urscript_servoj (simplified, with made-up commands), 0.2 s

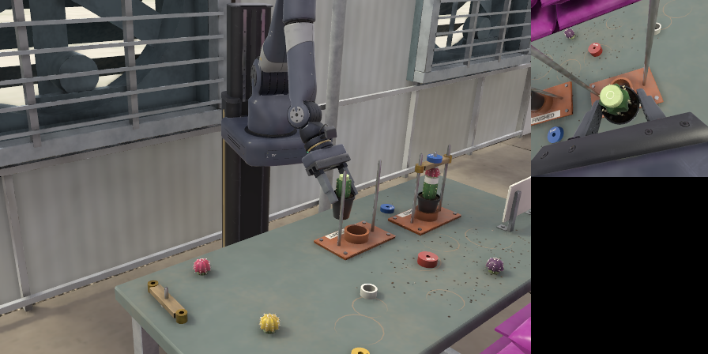R joints 6 42 117 139 25 20, 518 11 104, 65 21 -73, 31 -95 0, 59. Torso joints 528. Camera 1603 -618 646, -86 34 -38, 36 93 3
servoj([0.1127, 0.7386, 2.0366, 2.4186, 0.4347, 0.3509])
rq_move(118)
set_torso([0.528])

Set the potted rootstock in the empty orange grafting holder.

servoj([0.1033, 0.7477, 2.0134, 2.4135, 0.4222, 0.3665])
rq_move(122)
